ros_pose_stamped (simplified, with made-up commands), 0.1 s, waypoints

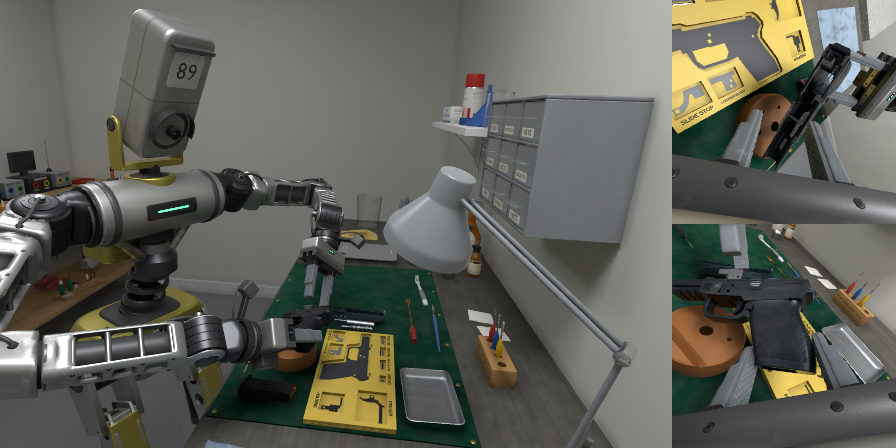R 440 20 989, 21 90 -37, 83 3 55, 57. L 376 155 1006, 31 -66 -69, -22 -75 62, 46. Base. Camera 842 -518 1401, -51 82 -27, 84 54 4
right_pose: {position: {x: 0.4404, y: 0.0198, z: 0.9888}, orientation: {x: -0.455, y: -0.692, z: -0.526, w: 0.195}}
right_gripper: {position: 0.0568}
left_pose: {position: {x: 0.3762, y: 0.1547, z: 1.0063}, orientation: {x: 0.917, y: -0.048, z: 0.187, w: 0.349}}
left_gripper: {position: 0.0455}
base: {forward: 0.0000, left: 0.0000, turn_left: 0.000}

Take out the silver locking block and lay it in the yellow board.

right_pose: {position: {x: 0.4165, y: 0.0217, z: 0.9771}, orientation: {x: -0.548, y: -0.665, z: -0.458, w: 0.219}}
right_gripper: {position: 0.0468}
left_pose: {position: {x: 0.3713, y: 0.1543, z: 1.0044}, orientation: {x: 0.941, y: 0.065, z: 0.159, w: 0.293}}
base: {forward: -0.0002, left: -0.0001, turn_left: 0.000}
